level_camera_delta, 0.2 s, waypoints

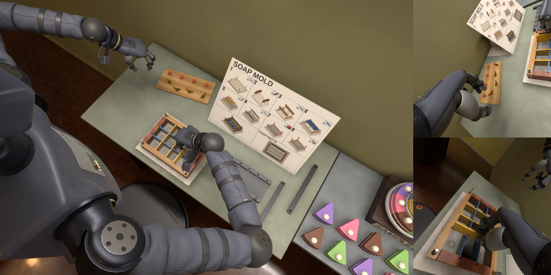R -77 960 350, -5 100 2, -77 -5 64, 0, tips 16 38 124, 24 52 126, 6 54 125, -10 43 56, -22 42 51. L -241 851 634, 0 100 0, -98 0 -20, 37, tips 15 -21 125, 23 -72 126, 6 -73 125, -10 -40 66, -21 -39 60. Base. Camera 1054, 1 93 38, 100 -1 0

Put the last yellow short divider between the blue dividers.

R500503500500500500501t502511496i498493497m500496498r500500500l501499501 L500500500500500500499t500500500i500500500m500500500l499500499 B500500500
